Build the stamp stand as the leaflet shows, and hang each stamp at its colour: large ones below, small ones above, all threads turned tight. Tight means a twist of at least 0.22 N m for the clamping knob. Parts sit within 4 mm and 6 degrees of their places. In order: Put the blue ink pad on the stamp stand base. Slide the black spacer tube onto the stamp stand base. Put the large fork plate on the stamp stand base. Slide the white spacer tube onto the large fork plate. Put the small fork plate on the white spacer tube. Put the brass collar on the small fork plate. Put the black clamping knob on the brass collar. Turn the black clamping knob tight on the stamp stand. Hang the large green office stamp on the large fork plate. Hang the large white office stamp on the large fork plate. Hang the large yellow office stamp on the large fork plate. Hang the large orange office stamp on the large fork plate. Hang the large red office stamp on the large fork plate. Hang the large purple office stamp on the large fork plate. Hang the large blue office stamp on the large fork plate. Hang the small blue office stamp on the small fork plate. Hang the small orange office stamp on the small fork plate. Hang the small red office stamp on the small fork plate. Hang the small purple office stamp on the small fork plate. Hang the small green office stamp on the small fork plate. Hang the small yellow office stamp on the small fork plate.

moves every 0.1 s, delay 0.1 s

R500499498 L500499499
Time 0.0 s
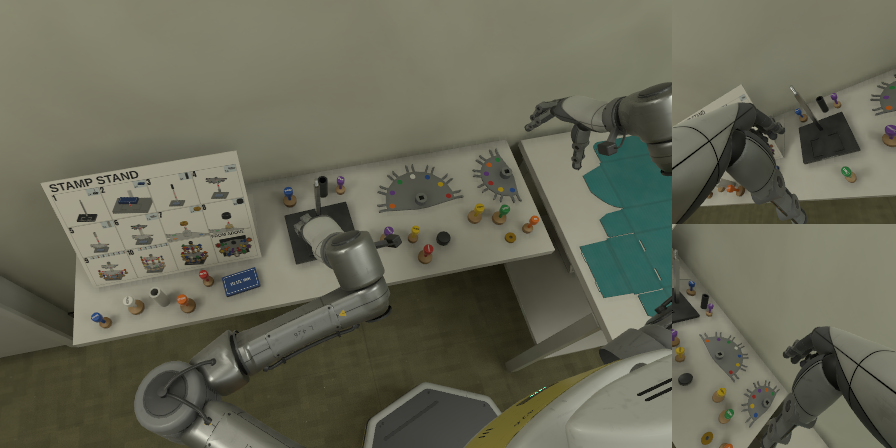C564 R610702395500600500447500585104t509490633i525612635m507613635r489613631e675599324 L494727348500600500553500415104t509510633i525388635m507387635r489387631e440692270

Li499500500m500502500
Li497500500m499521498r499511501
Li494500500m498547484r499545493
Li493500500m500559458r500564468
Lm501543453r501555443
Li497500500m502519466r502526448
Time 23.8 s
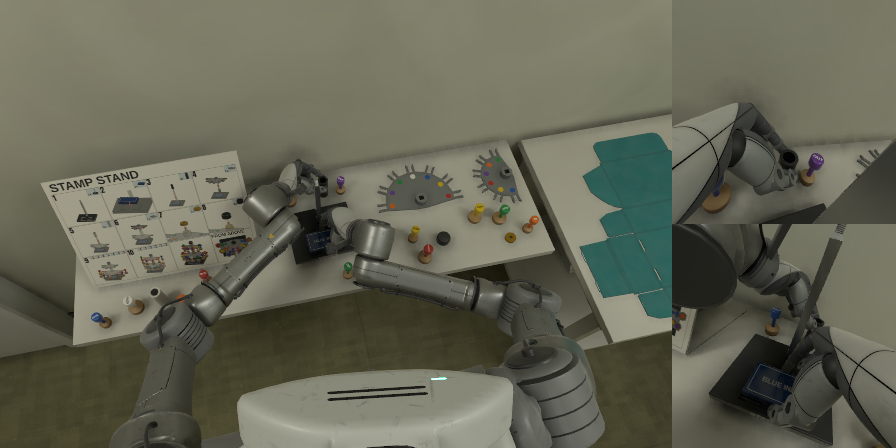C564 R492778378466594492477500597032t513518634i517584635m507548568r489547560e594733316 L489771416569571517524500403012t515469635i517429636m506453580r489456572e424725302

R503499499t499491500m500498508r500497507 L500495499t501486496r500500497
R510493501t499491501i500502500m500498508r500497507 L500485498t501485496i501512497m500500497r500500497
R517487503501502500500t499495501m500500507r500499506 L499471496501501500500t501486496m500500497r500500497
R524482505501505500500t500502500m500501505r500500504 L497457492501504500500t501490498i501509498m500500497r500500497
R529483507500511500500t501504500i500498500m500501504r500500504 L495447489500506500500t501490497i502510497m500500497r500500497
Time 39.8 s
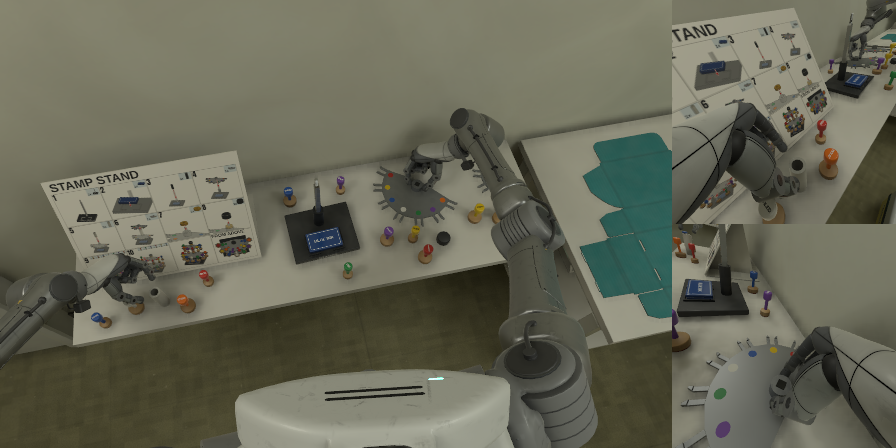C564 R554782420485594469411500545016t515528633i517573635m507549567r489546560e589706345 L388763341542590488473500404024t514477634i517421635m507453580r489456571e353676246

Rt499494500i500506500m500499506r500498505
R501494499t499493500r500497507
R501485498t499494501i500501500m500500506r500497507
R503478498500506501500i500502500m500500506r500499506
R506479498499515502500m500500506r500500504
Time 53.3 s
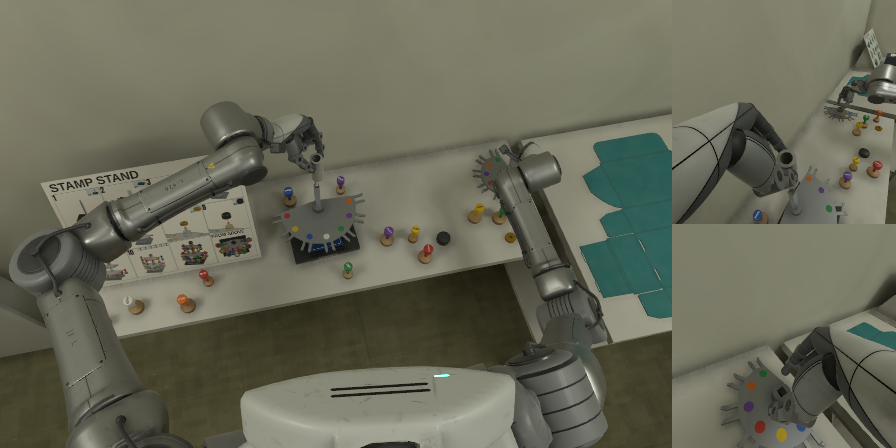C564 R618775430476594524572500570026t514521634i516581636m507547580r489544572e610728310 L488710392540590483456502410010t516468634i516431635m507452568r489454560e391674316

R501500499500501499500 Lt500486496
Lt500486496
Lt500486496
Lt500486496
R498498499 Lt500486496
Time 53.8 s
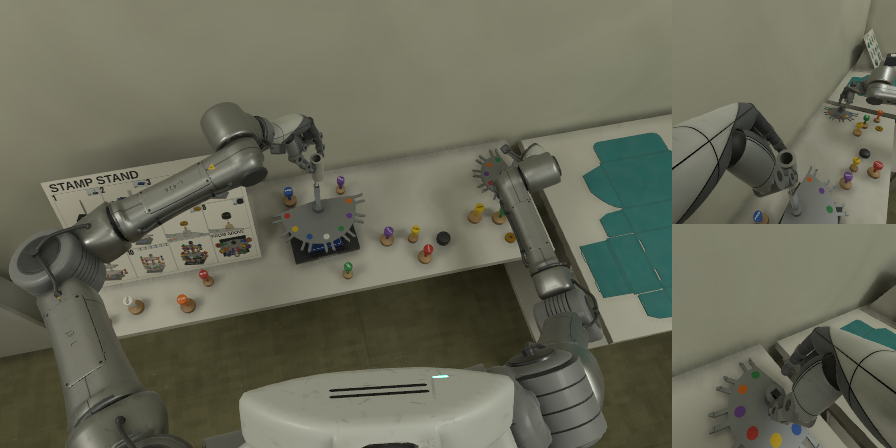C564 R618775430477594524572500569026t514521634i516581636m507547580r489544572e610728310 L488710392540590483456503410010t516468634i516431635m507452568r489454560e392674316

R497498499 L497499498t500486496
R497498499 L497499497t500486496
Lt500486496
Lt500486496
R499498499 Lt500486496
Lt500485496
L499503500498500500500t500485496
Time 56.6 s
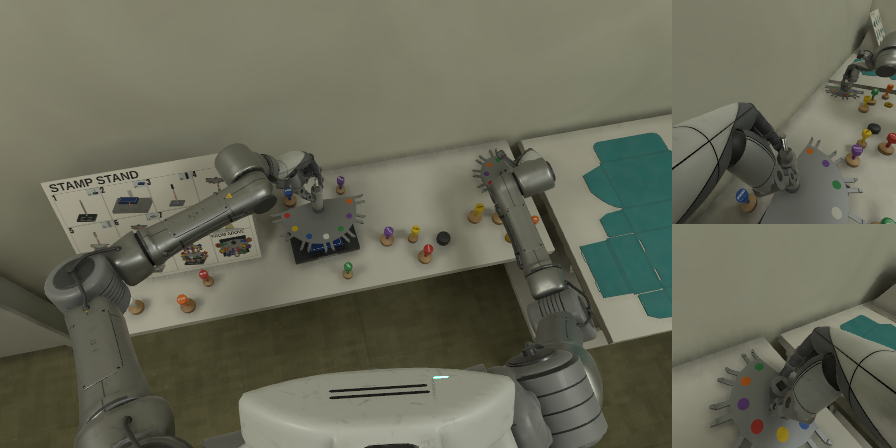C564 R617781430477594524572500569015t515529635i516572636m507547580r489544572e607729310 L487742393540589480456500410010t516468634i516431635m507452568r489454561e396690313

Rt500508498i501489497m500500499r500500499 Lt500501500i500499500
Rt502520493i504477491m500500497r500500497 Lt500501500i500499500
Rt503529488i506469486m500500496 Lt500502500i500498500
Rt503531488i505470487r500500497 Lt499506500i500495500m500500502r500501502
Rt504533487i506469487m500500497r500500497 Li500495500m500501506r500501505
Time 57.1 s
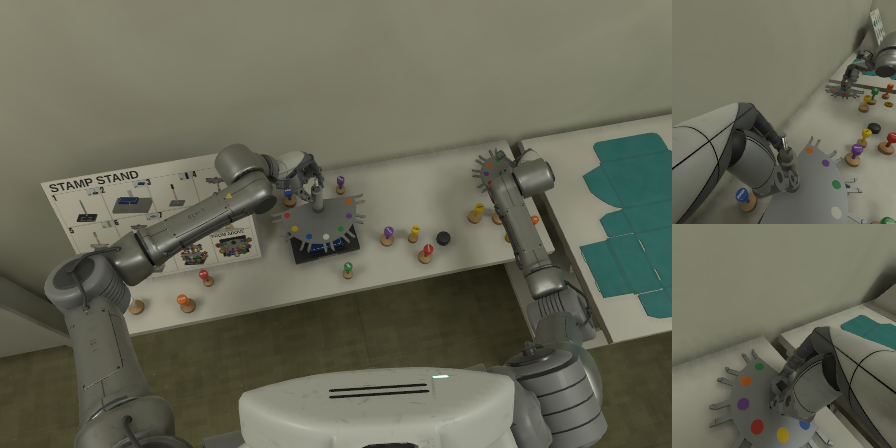C564 R617782430477594524572500569012t515529634i516569635m507547577r489544569e607729310 L487743393540589480456499410014t515470634i516427635m507452568r489454560e396691313

Rt504534487m500500497r500500497 Li500497500m500502508r500503507
Rt503532488i505470487m500500497r500500497 Lm499501508r500502507
Rt502524492i504477491m500500497r500501497 Lm499500506r500501506
Rt501516495i502485495m500500497r500501497 Lm500500502r500500504
Rt501515496i502486496m500500497r500501497 Lm500500502
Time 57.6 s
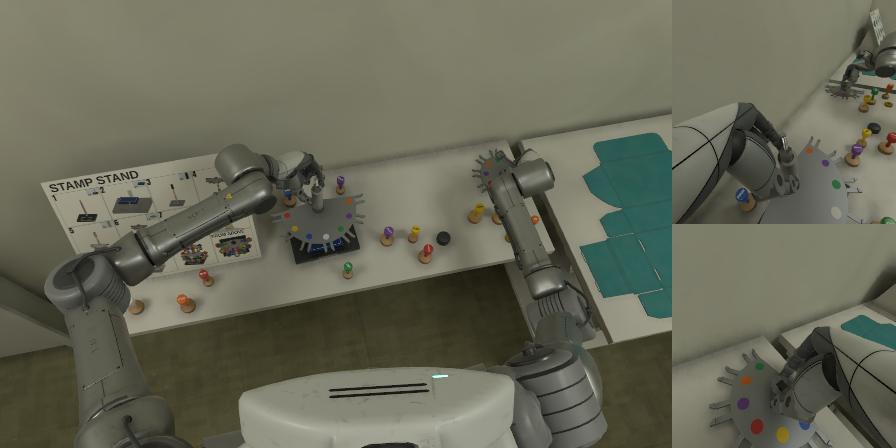C564 R617782430477594524572500569012t515530634i517569635m507547573r489544564e607729310 L487743392540589480456499410021t514475634i516423635m507453578r489457569e396691313

Rt501515496m500500497r500501497 Lr500500501
Rt501515496m500500497 Lm500499502r500500501
Rt501515496m500501498r500501498
R499491498t501515496i501485495r500501499 L497492500
R498480498t501515496m500501499e508495501 L493483502
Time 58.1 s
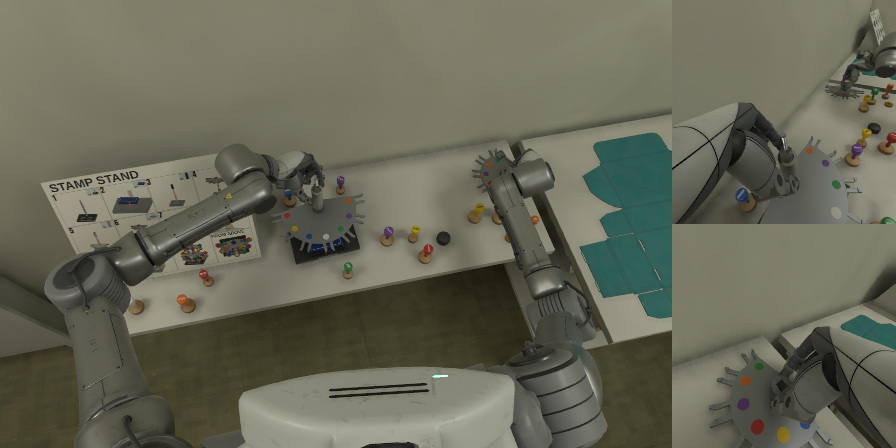C564 R617782430477594524572500569013t515529634i517570636m507548568r489546560e607729310 L487743392540589480456499410021t514475634i516423635m507453580r489456571e396690313

R490470497500496500500t501515496 L485474501
R477466495500492501500t502518495i503483495 L477470499
R463463492500487501500t502522493i504480493 L465467494
R452463490500484500500t502525492i504477491 L455465489
R447462490500482500500t503528490i504473489 L449462487
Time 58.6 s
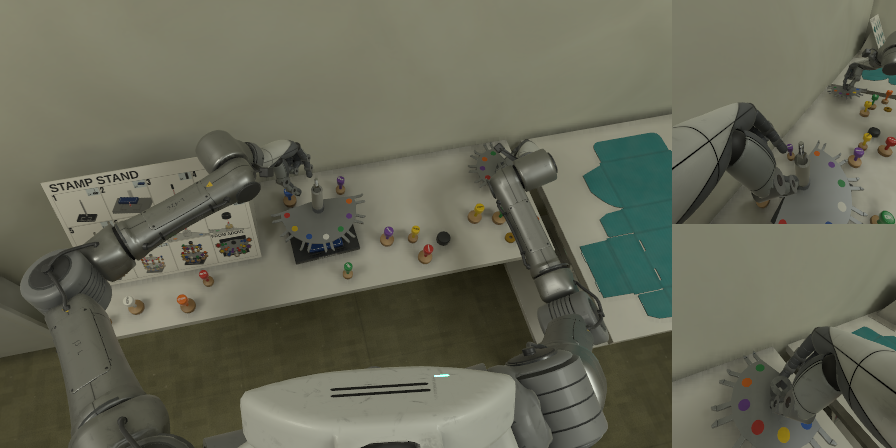C564 R604765427473594521561500580013t515529634i517569635m507548568r489546560e613727307 L473727392540589480456500410021t514475634i516423635m507453580r489456571e385681309

R446462490500481501500t503531489i504471488 L448462486e468470479
R447463490499481501500t504533487i506469487 L450463487
R447463490499481501500t504533487e505488513 L452464487
R447462490500481501500t504533487e503487516 L460471489
R446462490500481501500t503533487e500487519 L471479492
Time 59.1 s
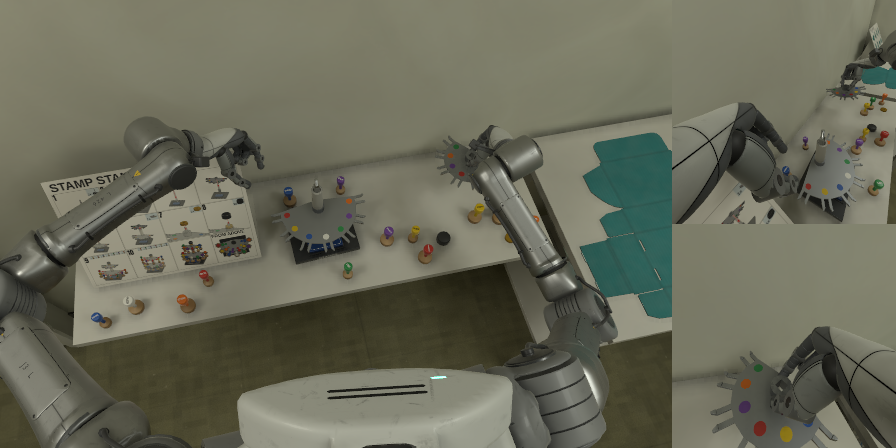C564 R579749422469594512535500593013t515530634i516569635m507548568r489546560e615723311 L450711386540589481456500410021t514475634i516423635m507453580r489456571e370668297

R446463490499481501500t504533487 L484488495
R447463491499482501500t504532487
R447463490500482501500t504532487
R446462490500481501500t504532487
R446462490499481501500t503532487
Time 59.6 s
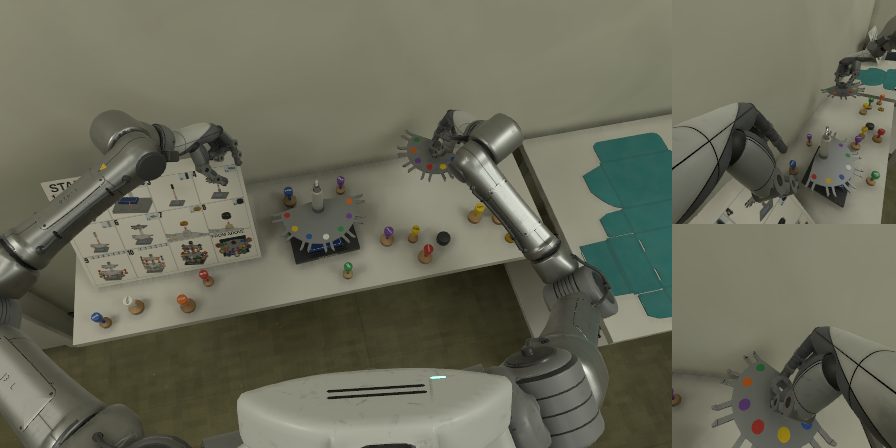C564 R552731417466594502505499600012t515530634i516569635m507548567r489546560e612717322 L444707385540589480456500410021t514475634i516423635m507453580r489456571e369666295

R446461490499481500500t503532487
R445463489500481500500t503532488i506468486
R444465488500481501500t503532488
R442472485500480501500t503532487
R441481481499479501500t503532487
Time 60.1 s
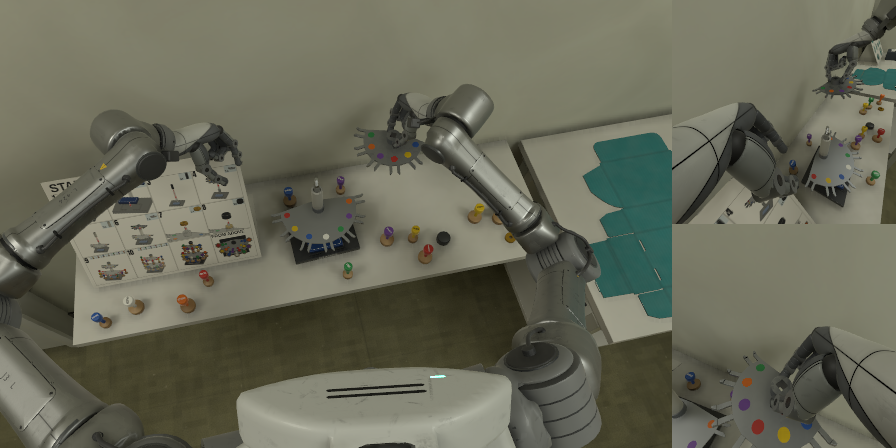C564 R522713410468594490469500595013t515530634i517569635m507548568r489546560e602709337 L444707385540589480456499410021t514475634i516423635m507453580r489456571e369666295

R441494477499478501500t503532487
R443506473500479501500t503532487
R447517471500480501500t503532488
R452522471500482501500t503532488
R463520477500485501500t503532488
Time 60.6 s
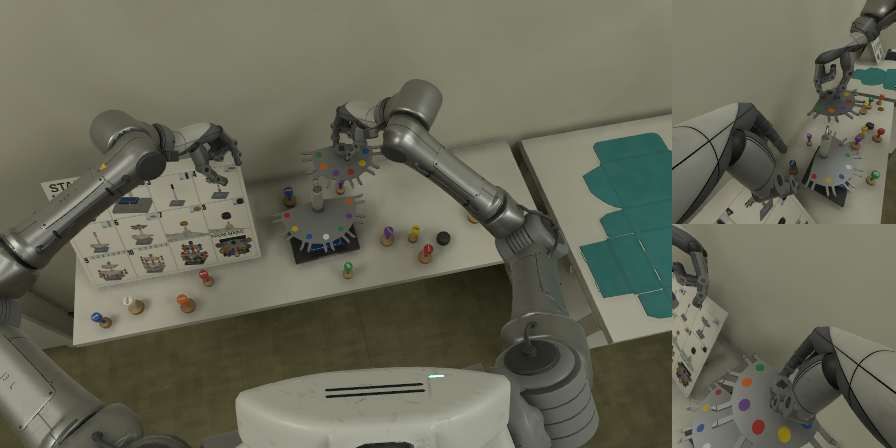C564 R497716398473594479440501580012t515530634i517569635m507548568r489546560e588711342 L444707385540589480456499410021t514475634i516423635m507453580r489456571e369666295

R474514483500490501500t503532487
R486507490500494501500t503532487
R495502495t503532487
Rt503532488
Rt503532488
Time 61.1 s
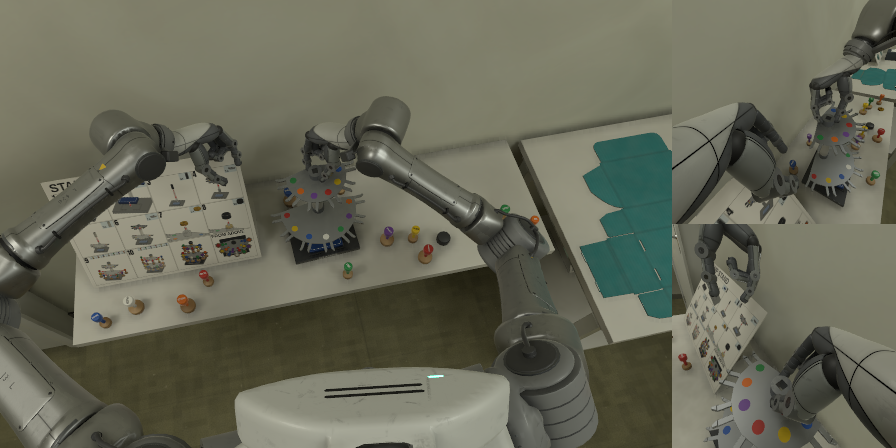C564 R487722392476594476430500571012t515530634i517569635m507548568r489546560e584713342 L444707385540589480456500410021t514475634i516423635m507453580r489456571e369666295

Rt503532487
Rt503532487 L500499499
Rt503532487
R502499499t503532488
Rt503532488
R502499499t503532488
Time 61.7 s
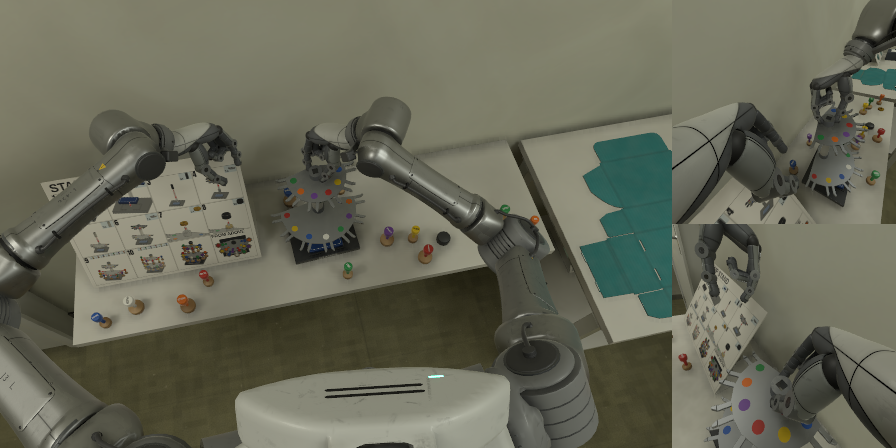C564 R488722392475594476430500571013t515530634i517569635m507548568r489546560e585713341 L444707385540589480456500410021t514475634i516423635m507453580r489456571e369666295

Rt503532487
Rt503532487
R501499499499500500500t503532487
R501500499497501502500t503532488
R501502499495501504500t503532488
R501506499495500504500t503532488
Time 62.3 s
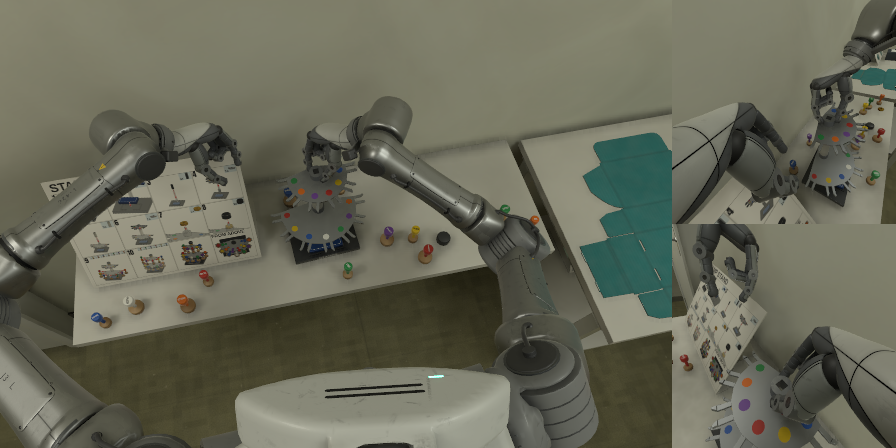C564 R488722392473592473430501572013t515530634i517569635m507548568r489546560e585714341 L444707385540589480456500410021t514475634i516423635m507453580r489456571e369666295

R501509499497500503500t503532487
R501511499t503532487
R501512499t503532487
R501512499t503532488
R501512498t503532488
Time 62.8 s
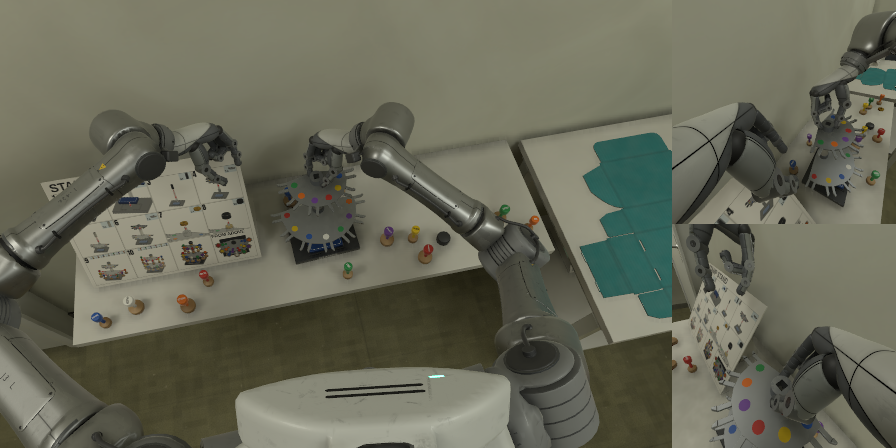C564 R488728392470591470430501572012t515530634i517569635m507548568r489546560e585716338 L444707385540589480456500410021t514475634i516423635m507453580r489456571e369666295

R501512498t503532488
R501510499t503532487
R500505500t503532488
Rt503532488
Rt503532488
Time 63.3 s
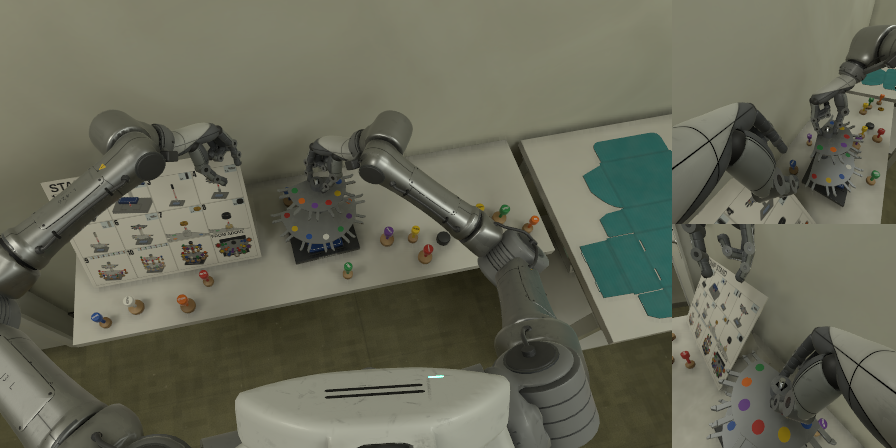C564 R488733392471591470430501572013t515530634i517569635m507548568r489546560e585718337 L444707385540589480456500410021t514475634i516423635m507453580r489456571e369666295

Rt503532487
R501499499t503532488
R501502499500498500500t503532488
R501505499500496500500t502522493i503479492
R501506499t500505499i500495499
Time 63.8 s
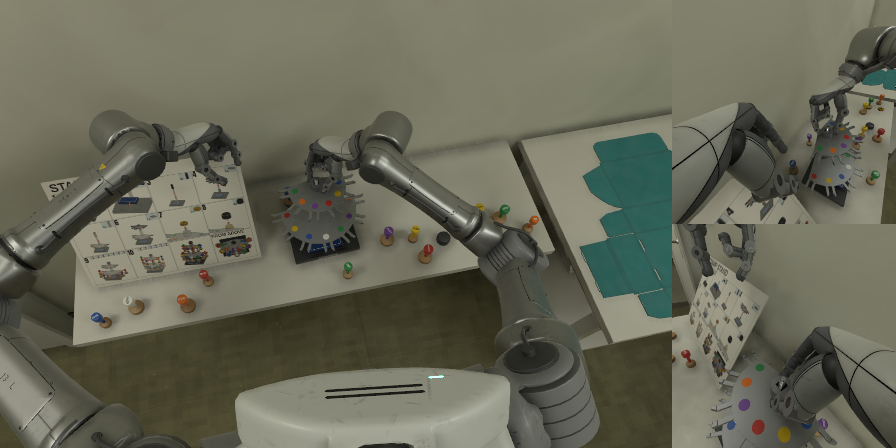C564 R488734392471591469428501569013t515530634i517570635m507548568r489546560e585718337 L444707385540589480456500410021t514475634i516423635m507453580r489456571e369666295

R501505499t500499500i500501500
R501503499
Rt500500499i501500500
Rt500500499i500501500
Rt499497500i500503500
Rt499494500i500507500m500499505r500498504
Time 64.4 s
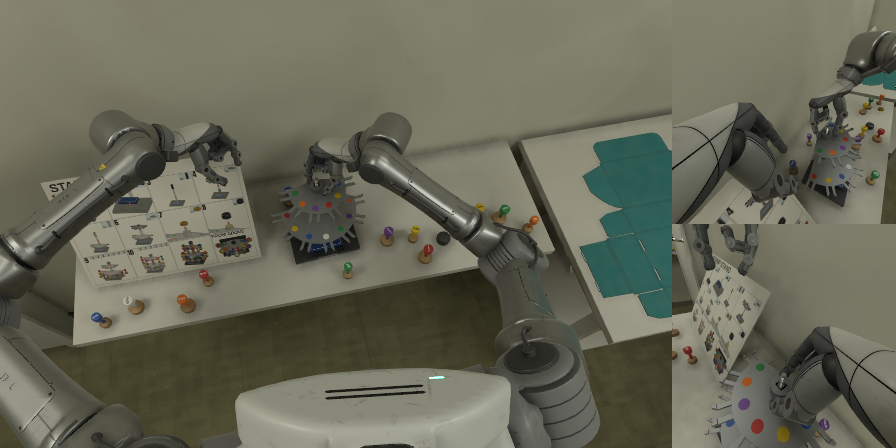C564 R488735392471591469428501569018t515527633i517572635m507548568r489546560e585718337 L444707385540589480456500410021t514475634i516423635m507453580r489456571e369666295

R501497499i499508500m500499506r500499506
R501487499t499497501i499509500m500501508r500499506
R500475499i499504500m500500507r500499506
R500464499t500501500i500499500m500500506r500499505
R500460499t500501500r500499504
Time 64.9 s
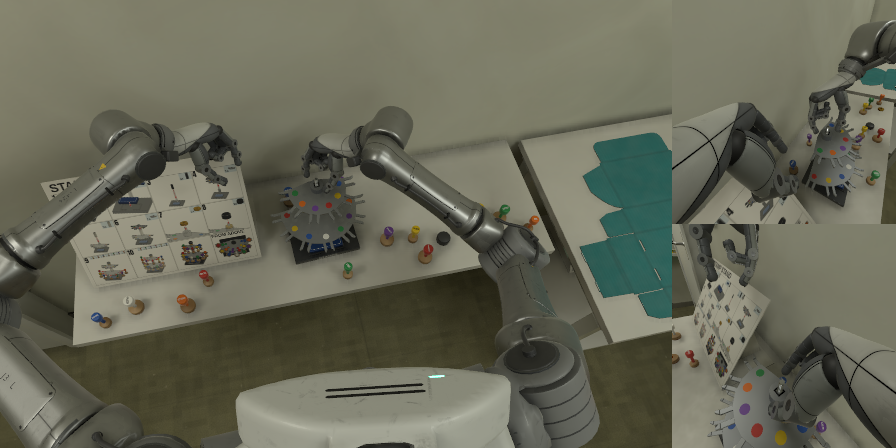C564 R488727392471591469428501569025t514522634i516581635m507547578r489544569e585715339 L444707385540589480456500410021t514475634i516423635m507453580r489456571e369666295

R501464499m500500502
R500474499
R500486499r500500501
hold
R501499499
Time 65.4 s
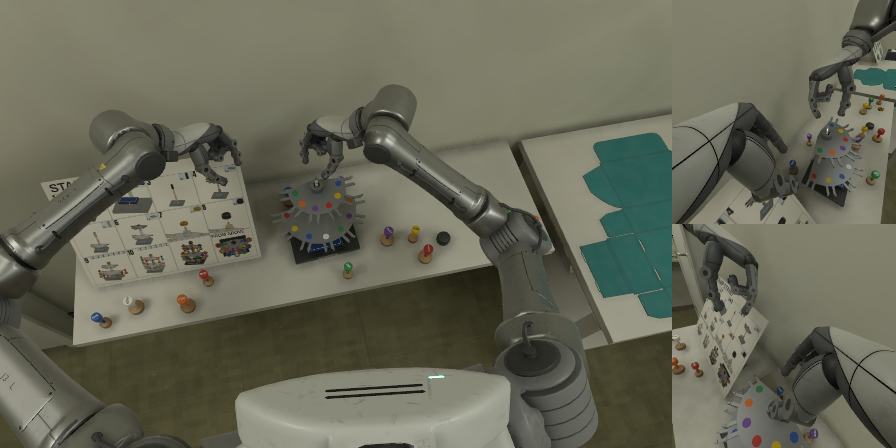C564 R488716392472591469428501569024t514523634i516579635m507547580r489544571e585710343 L444707385540589480456500410021t514475634i516423635m507453580r489456571e369666295

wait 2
Rt499495501i499506501
Rt497484502i499518502
Rt496474500i500524500
Rt496473498i501523499
Rt497481497i501517497
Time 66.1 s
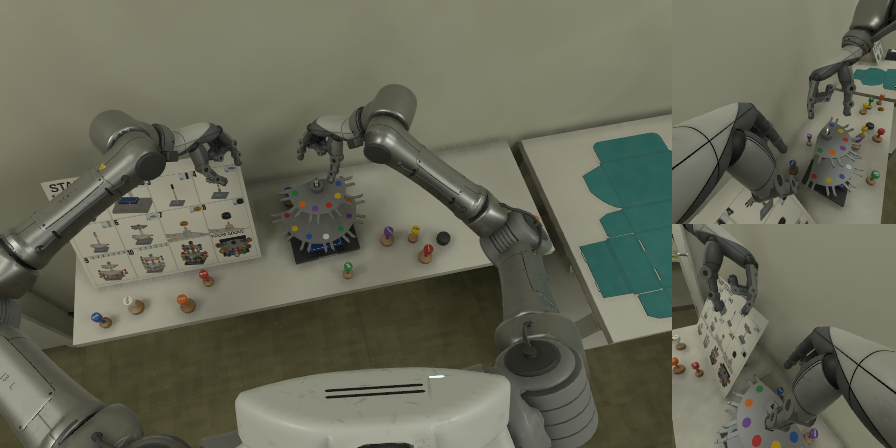C564 R488716392472591469428501569059t510499635i516602636m507547580r489544571e585710343 L444707385540589480456500410021t514475634i516423635m507453580r489456571e369666295

hold
hold
hold
R510503498500505500500t500502501i500494501
R521509496500511500500t501506501i500490501
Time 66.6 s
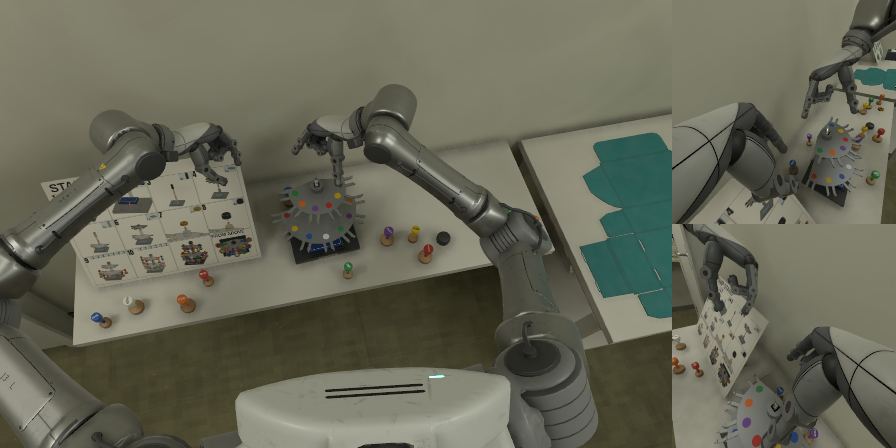C564 R489717392471591470429501571073t509490633i516611635m507547580r489544571e586711343 L444707385540589480456500410021t514475634i516423635m507453580r489456571e369666295

R536516493500519500500t502509501i500488501
R545521492500525500500t502510500i500489500
R551525491500528500500t501507500i500490497
R553526491500529500500i500489493e525530453
R553527491500530499500t501502498i500490490
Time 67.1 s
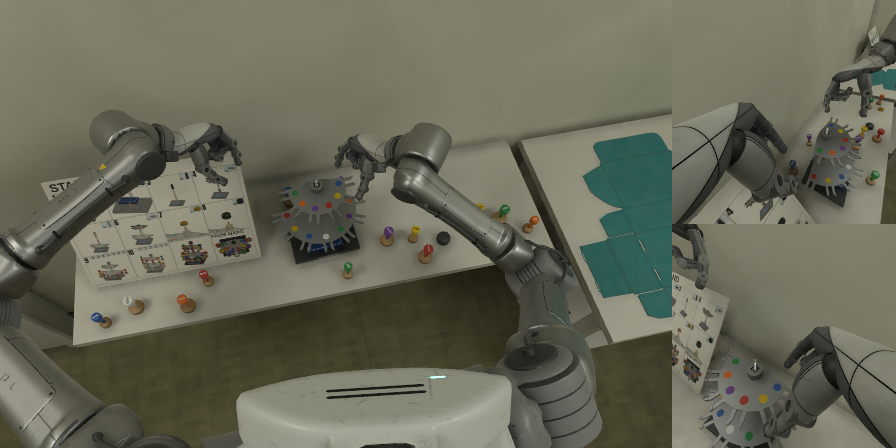C564 R511727390461591485465501594051t511502634i516591633m507547580r489544571e601724324 L444707384540589480456500410021t514475634i516423635m507453580r489456571e369666295

R553527491500530499500t501506500i500490491
R552527491500530499500t502509496i501490494
R552527490500530499500t502510493i500496498
R552527490500531499500t502510490i500497500
R552527491500531499500t502510491i500498500
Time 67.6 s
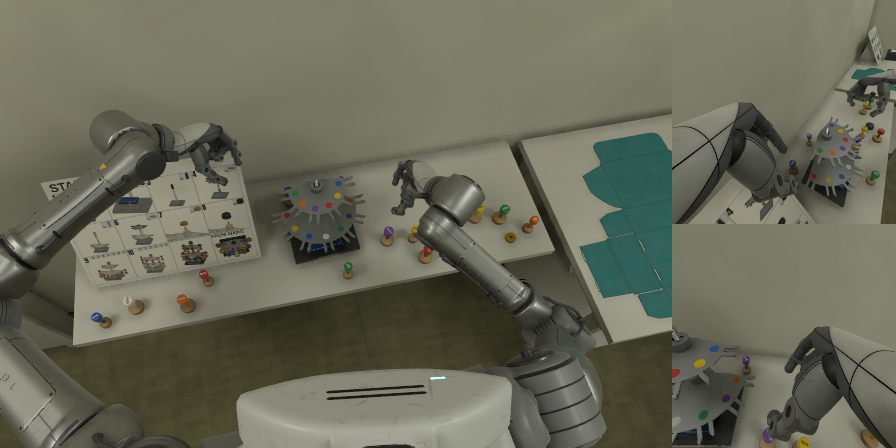C564 R537741387458591507518501598033t513514627i517579624m507547580r489544571e607736298 L444707385540589480456500410021t514475634i516423635m507453580r489456571e369666295

R552527491500530498500t502510495
R552527491500530498500t500504502i501494498m500500499r500500499
R552527491500531499500t499496502i500499500m500500501r500499500e491512467
R552527491500531499500t500498499i500501500e489510471
R552527492500531499500t500501497m500500501e487510475
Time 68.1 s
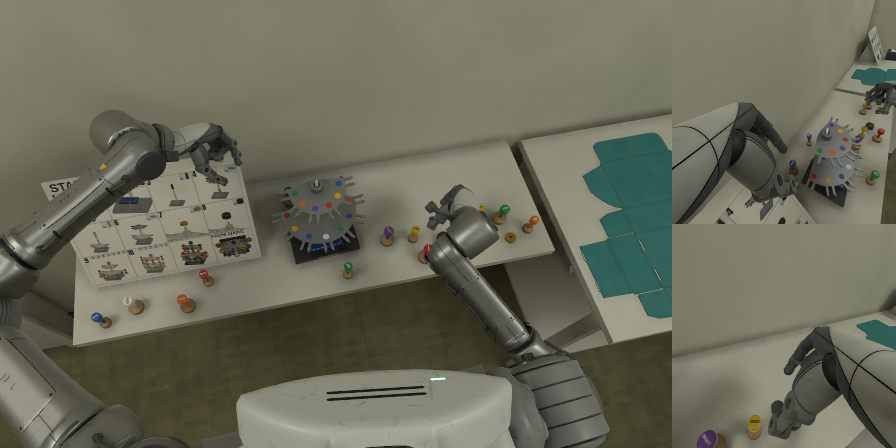C564 R564754383468591526565501576027t514518624i517576623m507547580r489543571e604743279 L444707385540589480456500410021t514475634i516423635m507453580r489456571e369666295

R551527492500531498500t501504498e484510480
R551527492500531498500t501504499r500501500e483509485
R551527492500531499500t501507499i501494499m500500499r500501499e483508490
R551527492500530499500t501513497i502487496m500500496r500500497e483507495
R551527492500530499500t500501500i500499500m499500500r500500501e484506500
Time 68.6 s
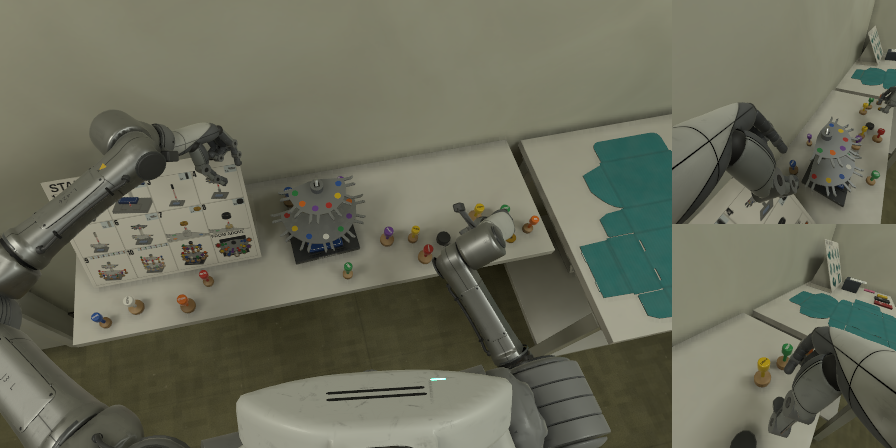C564 R591768380486591539595501532016t516527621i518572622m507547579r489544570e597747270 L444707385540589480456500410021t514475634i516423635m507453580r489456571e369666295

R549526492499530499500i499505502m500500501r500500501e485505506
R545524493499528499500m500500502e487504510
R534518495500521499500i499504501
R523512496500515499500
R511506498
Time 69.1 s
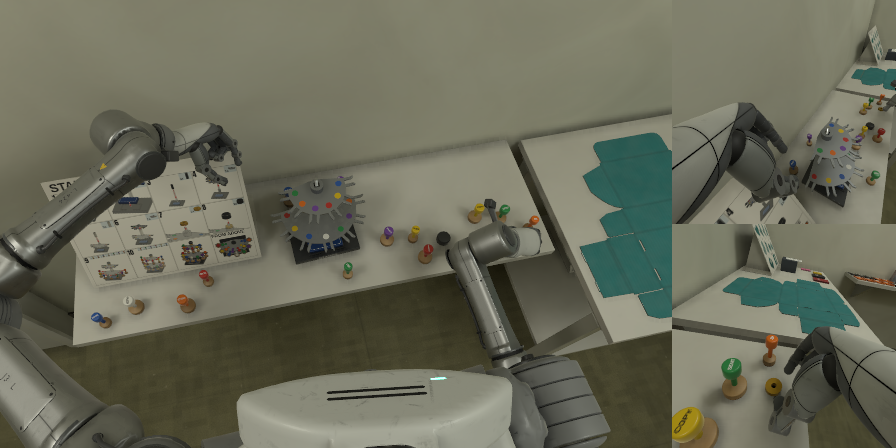C564 R612778378503591541600500492021t515525622i517577624m507547580r489544571e592748272 L444707385540589480456500410021t514475634i516423635m507453580r489456571e369666295

R504502499
hold
hold
R500507504
R500515509500501500500t500502500i500498500
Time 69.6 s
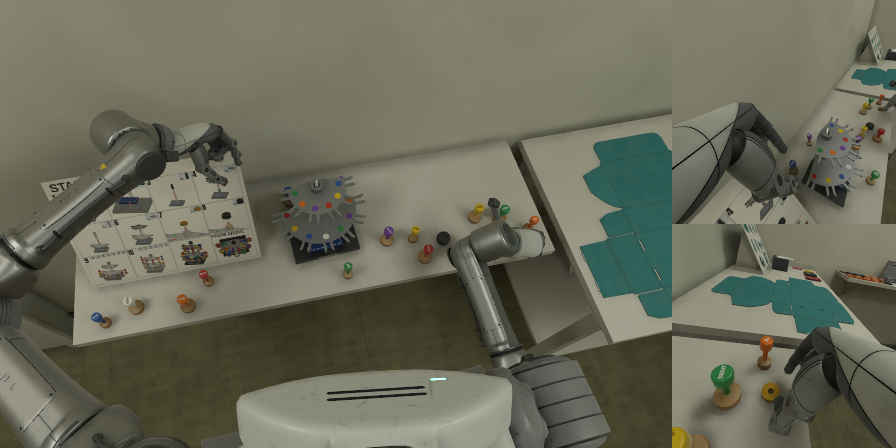C564 R613780378505591540599500490021t515525622i517577624m507547580r489544571e591748274 L444707385540589480456500410021t514475634i516423635m507453580r489456571e369666295

R500518510t501505500i501495500
R500516508i501495500
R501509504t501505500i501495500
Rt501504500i501495500
hold
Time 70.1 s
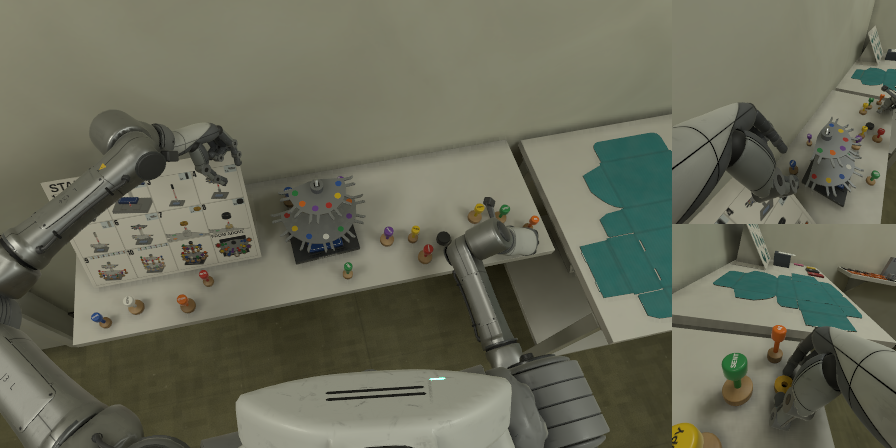C564 R613786382505591540599499489013t516530622i518571624m507547580r489544571e590748277 L444707384540589480456500410021t514475634i516423635m507453580r489456571e369666295

Rt500500501i500499500
Rt500503500i500497499m500500498r500500498
Rt500504499i500496498m500500496r500500497
Rt500505499i500495498r500500497
Rm500500497r500500497
Rt500504500m500500497r500500497
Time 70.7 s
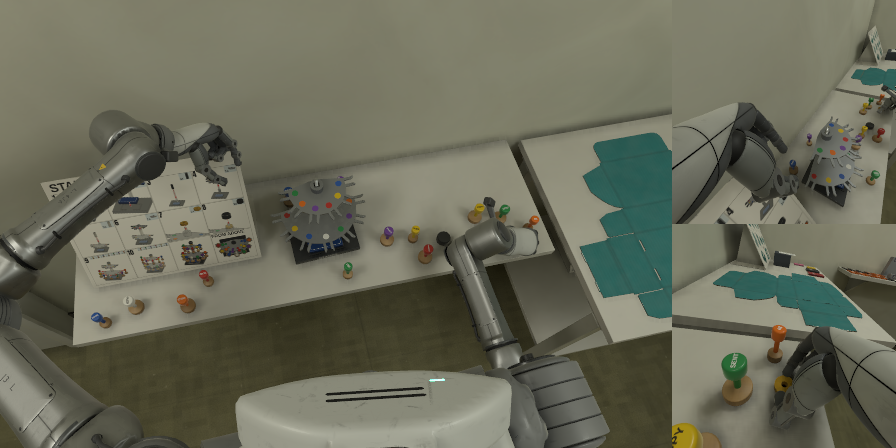C564 R613786382505591540599500489012t517531621i518570623m507547576r489544568e590748277 L444707385540589480456500410021t514475634i516423635m507453580r489456571e369666295

R500500499
R498492499500498500500t500504500m500500497r500500497
R493482500500496500500m500500497r500501497e506498501
R479474502500488500500t500504499i500497499m500500497
R463472503500479500500i500498500r500501499
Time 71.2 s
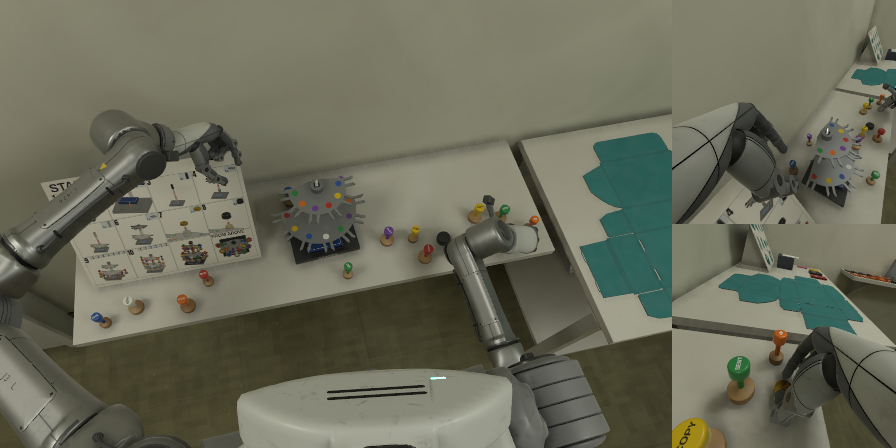C564 R609780382502591540600500496007t517534621i519566622m507547571r489544563e591748276 L444707385540589480456499410021t514475634i516423635m507453580r489456571e369666295

R451472503500472500500t500502500i500498501
R448472504500471501500t500499501i500501502m500500509r500499508e511496497
R465482503500480501500t500502501i500499501
R486493501t500503501i500496501m500500508
Rt500504500
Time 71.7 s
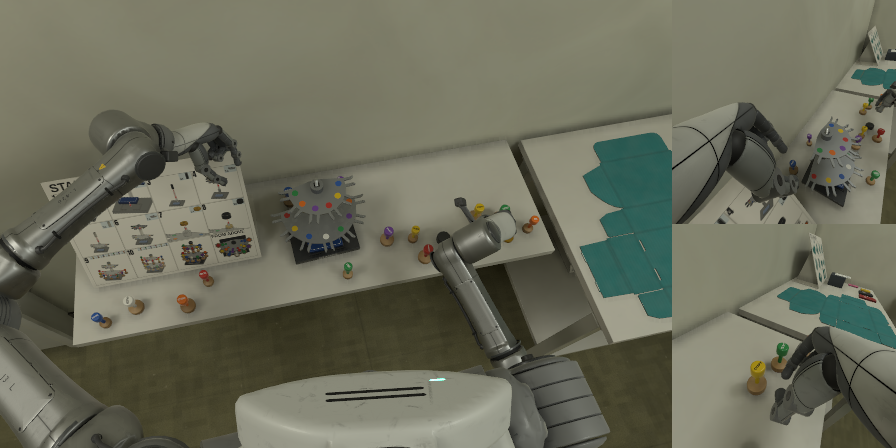C564 R590770384488592538595500532004t517536622i519565624m507547579r489544571e595747274 L444707385540589480456500410021t514475634i516423635m507453580r489456571e369666295

Rt501505500i501495500
R500499499500500500500t501505500i501494500
Rt501505500
R502500499499501500500t499497500i499504500
R508503497497505500500t499492500i499509499
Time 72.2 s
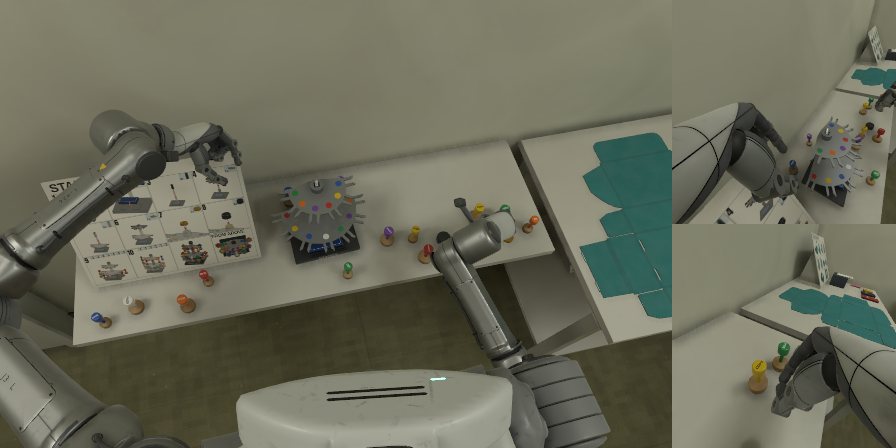C564 R590770384488592538595500531000t518542622i519559624m507547580r489544571e595747274 L444707385540589480456500410021t514475634i516423635m507453580r489456571e369666295

R516506495494510499500t498488500i498512499
R525510492490516499500t498488500i498512500
R532513491488519498500t498489500i498511500
R534514491487521498500i499507500
R532513492487519498500e497496526
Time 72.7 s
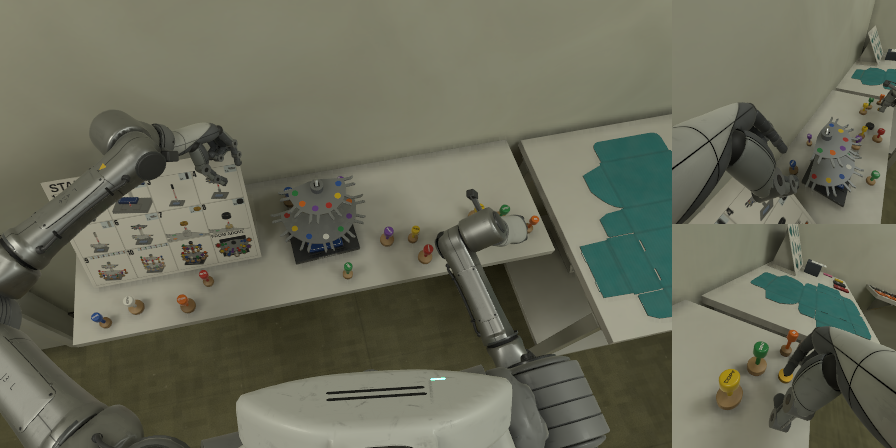C564 R603776380498597524600501505020t516525622i517576624m507547580r489544571e591747281 L444707385540589480456500410021t514475634i516423635m507453580r489456571e369666295

R524510493490515499500
R517506495493510499500
hold
R503500498499502499500
hold
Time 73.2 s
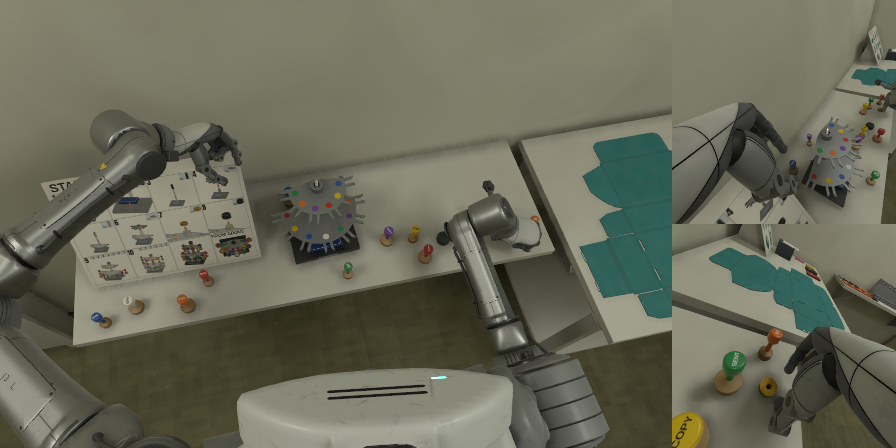C564 R611780378502599514599500489022t515524622i517577623m507547580r489544571e591746287 L444707385540589480456500410021t514475634i516423635m507453580r489456571e369666295

R500499499
R500501500
R501508504
R501514507499500501500
R501516508
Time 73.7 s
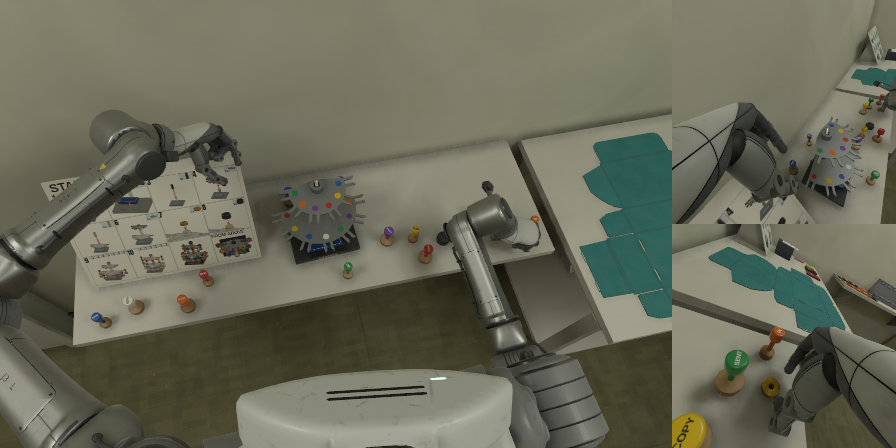C564 R611783379502599513599500489022t515524622i517577623m507547580r489544571e590746288 L444707385540589480456500410021t514475634i516423635m507453580r489456571e369666295

R501513507500500500500
R501508503
hold
hold
hold
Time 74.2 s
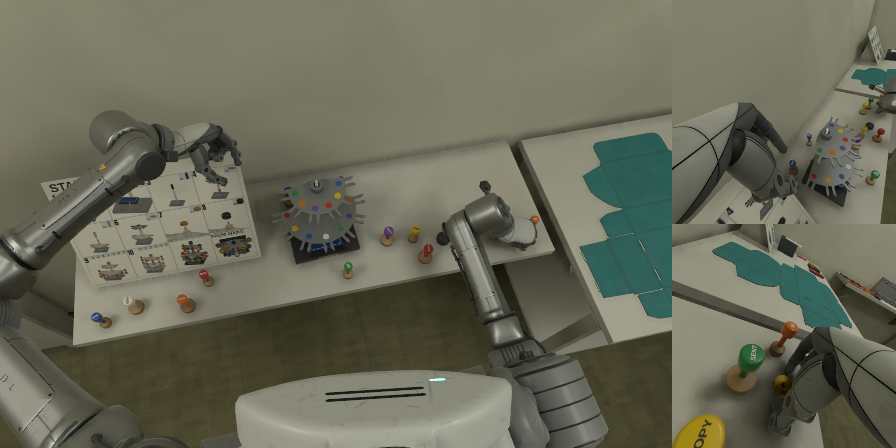C564 R611786382502599513599500489021t515524622i517577623m507547580r489544571e590746290 L444707385540589480456500410021t514475634i516423635m507453580r489456571e369666295

R500501499
Rt500502501i500499501
Rt501505501i501496501
hold
Rt501505500i501495500
Rt501505500i500495500
Rt501505500i500495500
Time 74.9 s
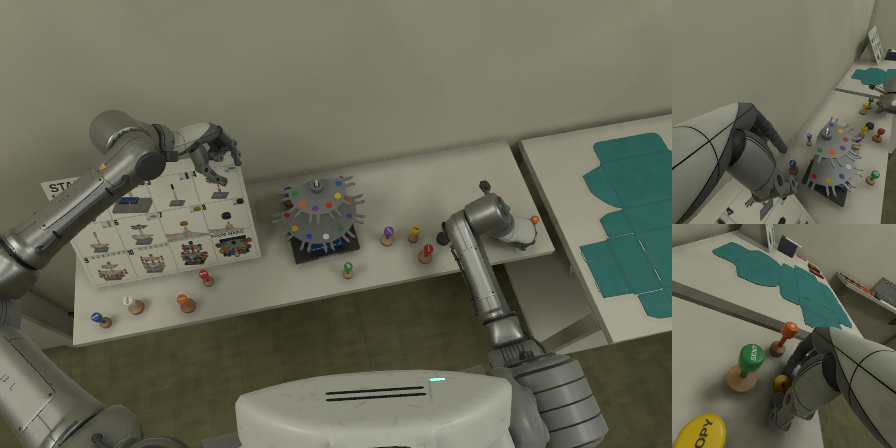C564 R611786382502599513599500489013t516530622i518572624m507547580r489544571e589746290 L444707385540589480456500410021t514475634i516423635m507453580r489456571e369666295

Rt500502500i500495500
Rt500502499i500498499
R500501498t500504498i501496498m500500497r500500497
hold
Rt500505499i501495499m500500496r500500497
Rt500505499m500500497r500500497
